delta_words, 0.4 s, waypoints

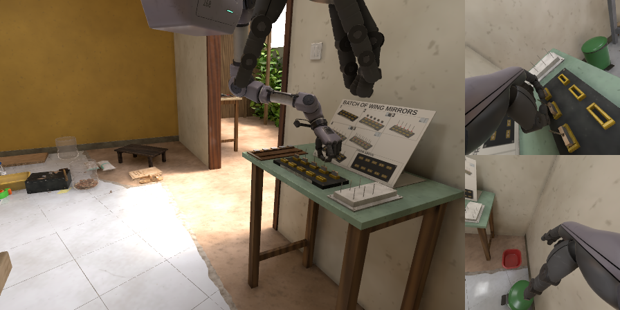R 69 9 300, 1 98 18, 99 1 -13, 96, tips 15 -12 123, 26 105 124, 5 106 125, -16 106 122, -40 102 103. L 363 340 996, 8 99 -9, -33 12 94, 3, tips 16 -33 108, 22 -59 109, 5 -43 73, -11 -40 65, -27 -38 59. Base. Camera 384, 0 30 95, 100 -1 0

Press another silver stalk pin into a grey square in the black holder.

R right 0t500500500 L right 20 up 33 near 52 tipaway 2 tipleft 1 open 1t500500500i500500500m500500501r500500500l500500500 B500500500
